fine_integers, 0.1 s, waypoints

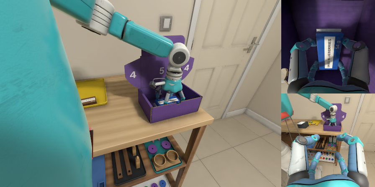R 343 -183 206, 10 98 -15, 68 -18 -71, 60, tips 0 -37 123, 36 0 123, 0 36 123, -37 0 123. L 463 372 31, 2 8 -100, -52 85 6, 78, tips 0 49 124, 41 0 123, 0 -43 122, -46 0 123. Base. Head 57 31. Camera 124 76 339, 46 72 -52, 84 -54 0
34310,-18265,20573,-16632,-5796,-6435,5978,0,-3675,12328,3625,0,12314,0,3643,12307,-3652,0,12300,46282,37222,3050,-8297,29812,1092,7848,0,4921,12369,4117,0,12274,0,-4267,12249,-4640,0,12328,0,0,0,10012,5490

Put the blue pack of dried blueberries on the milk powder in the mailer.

34357,-18316,20540,-16617,-5856,-6418,6031,0,-3697,12332,3657,0,12319,0,3677,12312,-3546,0,12307,46237,37217,2981,-8342,29796,1092,7553,0,5015,12370,4203,0,12272,0,-4351,12244,-4723,0,12332,-9,1,-3,9991,5496
